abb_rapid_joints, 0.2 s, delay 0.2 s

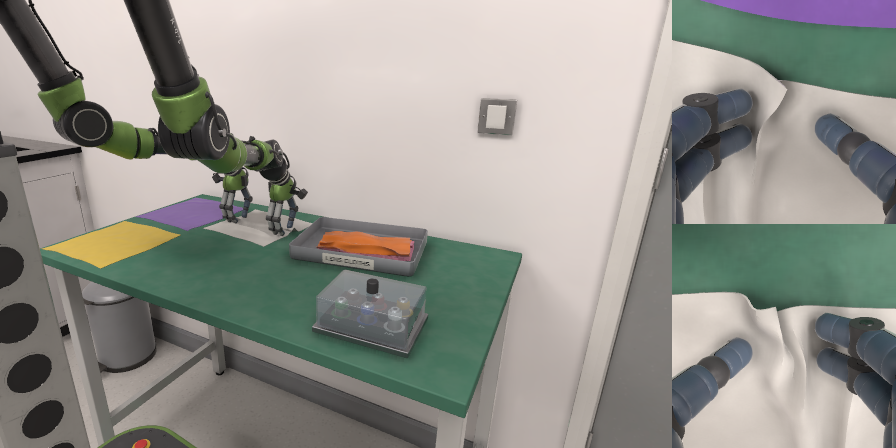R joints -20 16 62 -16 -40 -156, 591 -51 18, -1 0 -100, -100 -8 1, 38, tips 0 -28 145, 12 27 147, -12 27 147. L joints -11 13 67 -14 -42 -157, 590 137 17, -2 0 -100, 100 8 -2, 37, tips 0 28 145, 12 -27 147, -12 -27 146. Torso joints 758. Base. Camera -318 -840 469, 78 52 -35, 55 -83 0
T_ROB_R: MoveAbsJ [-20.4,16.3,61.8,-15.5,-40.3,-155.7], vmax, fine, tool0;
T_ROB_R: g_MoveTo 37.7;
T_ROB_R: Set_thumb [0.0,-28.0,145.4];
T_ROB_R: Set_index [11.5,26.6,146.6];
T_ROB_R: Set_middle [-11.5,27.1,147.0];
T_ROB_L: MoveAbsJ [-11.3,12.8,66.7,-14.5,-42.3,-156.8], vmax, fine, tool0;
T_ROB_L: g_MoveTo 37.2;
T_ROB_L: Set_thumb [0.0,27.5,145.3];
T_ROB_L: Set_index [11.5,-27.0,146.7];
T_ROB_L: Set_middle [-11.5,-26.6,146.2];
Set_torso [757.7];
Set_base [0.0,0.0,0.0];

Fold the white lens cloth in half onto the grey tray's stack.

T_ROB_R: MoveAbsJ [-20.4,16.8,60.2,-15.8,-39.4,-155.3], vmax, fine, tool0;
T_ROB_R: g_MoveTo 38.2;
T_ROB_R: Set_thumb [0.0,-28.6,145.3];
T_ROB_R: Set_index [11.5,26.4,146.5];
T_ROB_R: Set_middle [-11.5,27.5,147.0];
T_ROB_L: MoveAbsJ [-11.3,13.4,65.1,-14.7,-41.4,-156.5], vmax, fine, tool0;
T_ROB_L: g_MoveTo 37.9;
T_ROB_L: Set_thumb [0.0,27.9,145.8];
T_ROB_L: Set_index [11.5,-27.4,146.9];
T_ROB_L: Set_middle [-11.5,-26.7,146.2];
Set_base [0.1,-0.1,0.0];
